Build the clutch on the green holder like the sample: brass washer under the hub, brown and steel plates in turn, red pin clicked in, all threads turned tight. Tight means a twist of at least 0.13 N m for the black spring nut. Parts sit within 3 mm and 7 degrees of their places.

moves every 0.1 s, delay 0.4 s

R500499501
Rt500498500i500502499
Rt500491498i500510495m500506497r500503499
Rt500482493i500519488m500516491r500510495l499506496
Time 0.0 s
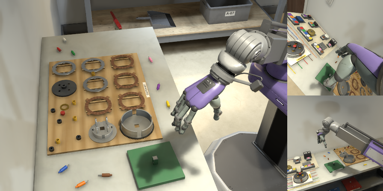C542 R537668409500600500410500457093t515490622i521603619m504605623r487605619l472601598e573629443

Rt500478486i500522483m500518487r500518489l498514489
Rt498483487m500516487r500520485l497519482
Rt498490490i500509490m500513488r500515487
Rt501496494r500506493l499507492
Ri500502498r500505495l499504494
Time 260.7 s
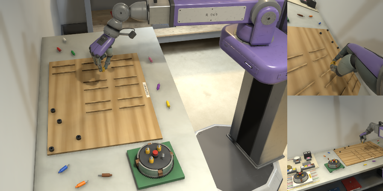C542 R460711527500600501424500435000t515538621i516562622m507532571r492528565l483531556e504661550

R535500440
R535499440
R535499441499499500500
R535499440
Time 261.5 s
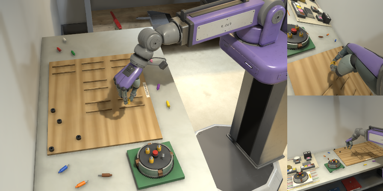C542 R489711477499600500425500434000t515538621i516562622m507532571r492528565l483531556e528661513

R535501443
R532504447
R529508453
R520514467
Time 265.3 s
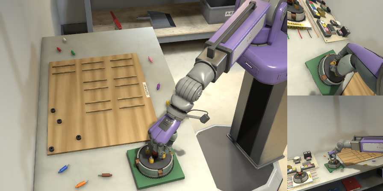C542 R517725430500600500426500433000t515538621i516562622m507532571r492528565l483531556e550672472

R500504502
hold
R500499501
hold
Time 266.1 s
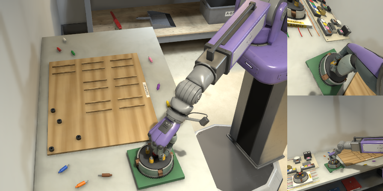C542 R517728430500600499426500433000t515538621i516562622m507532571r492528565l483531556e550674472

Rt500504498i501495499m500500499
Rt500501500i500499500m500500499r500500499
Rt500499500i500501500m500500501r500500499
Rm500500501r499500500
Rt500499500i500501500r499500500
Rt500499500i500501500r500500499
Rt500496500i500504500r500500499
Rt500491500i499508500m500501503r500500503l500500502
Rt500490500i499508501m500502510l499500509
Rr500502508l500499509
Rm500501505r500502507l500501507
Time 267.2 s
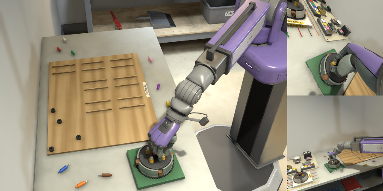C542 R517728430500600500426500433000t515535622i516564622m507532572r492528565l483531557e550674472

Ri500499500m500501503r500501504l500501502
Ri500498500m500501503r500501503l500501502
Rr500501503l500501502
R500495501m499501503l500501505
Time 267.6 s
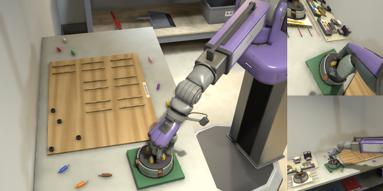C542 R517728430500600500426500433013t515526622i515573623m507534580r492529572l482530564e550674472

R500486501m499502504
R496477503
R484471509m500501502
R468472516
R451480522
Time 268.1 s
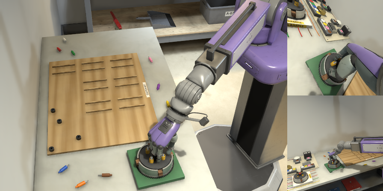C542 R517728430500600500426500433013t515525622i515571623m507535583r492531577l482532567e550674472

R440489527
R435495529500501501500
R435498529
R436499529
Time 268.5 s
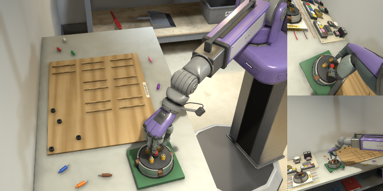C542 R513719432500600500426500433014t515525622i515571623m506536587r492531578l482532570e545666474

R434499530
R435499530500501500500
R435501530
R436505530
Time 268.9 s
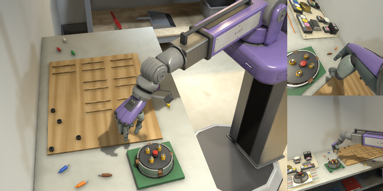C542 R490715442500600500425500433014t515525622i515571623m506536587r492531578l482532570e524664481

R441513528501501501500
R450524523
R464532517
R481533510
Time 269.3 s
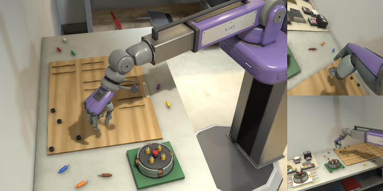C542 R461715454501600499425500434014t515525622i515571623m506536587r492531578l482532570e500664489

R493526505
R500514501
R501505501
hold
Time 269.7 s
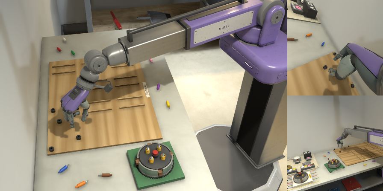C542 R441724463501600500425501434014t515525622i515571623m506536587r492531578l482532570e482671495

hold
hold
hold
hold
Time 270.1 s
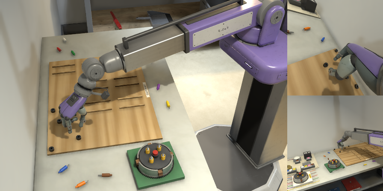C542 R439731464500600500424500435014t515525622i515571623m506536587r492531578l482532570e480678496

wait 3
R503509498
R505518495499500500500
R505522495
R503518497
R502511499
R501504500
